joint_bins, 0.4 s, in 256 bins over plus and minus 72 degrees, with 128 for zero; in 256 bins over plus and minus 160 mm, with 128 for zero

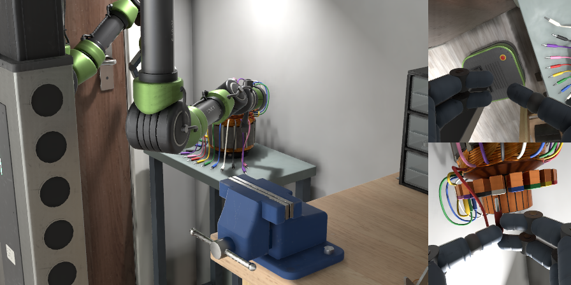R joints -31 -11 101 -40 -16 -54, 510 97 184, 46 86 -21, -87 48 6, 0, tips 0 -6 129, 12 9 131, -12 4 131. L joints 16 -15 140 21 -103 145, 334 272 209, -18 8 -98, 86 -47 -19, 13, tips 0 16 130, 12 -14 131, -12 -14 131. Torso joints 665. Base. Camera -619 -1354 672, 55 77 -32, 81 -59 -1

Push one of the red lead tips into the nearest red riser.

141 147 98 102 170 158 0 128 129 127 128 127 127 128 127 128 128 128 128 128 128 128 27 128 128 128 128 128 128 128 128 128 128 128 128 128
